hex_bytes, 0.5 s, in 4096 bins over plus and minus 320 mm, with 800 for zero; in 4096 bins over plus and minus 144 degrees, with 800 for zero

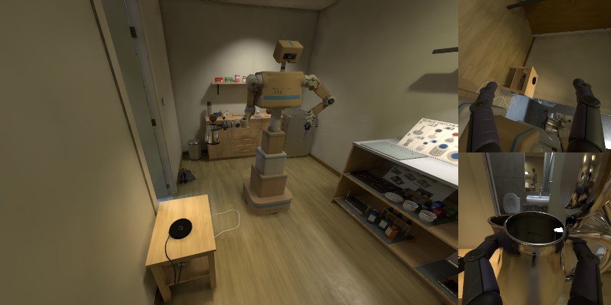R -158 421 1354, -98 14 -17, -17 0 99, 107, tips 0 -61 147, 0 63 147. L 721 477 1375, -47 37 -80, -18 -93 -32, 126, tips 0 75 146, 0 -74 147. Base. Camera 615, 0 44 90, 100 0 0

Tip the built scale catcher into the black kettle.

7FB7FF80B8008008004498008008008008008007F980480580080080000080080080080080080080D5F37FF
